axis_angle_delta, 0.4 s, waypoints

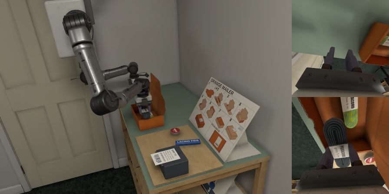R 317 -165 110, 0 0 -100, 100 -1 0, 42. L 329 148 123, 0 0 -100, 2 -100 0, 32. Base. Camera 106 -1311 727, 18 89 -41, 97 -24 -10

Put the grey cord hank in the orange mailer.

right position: -1.2 10.4 -0.1; rotation: 0.20 -0.17 0.97 1.4; gripper: 3.7
left position: 0.0 0.0 0.0
base: 0.0 0.0 0.0
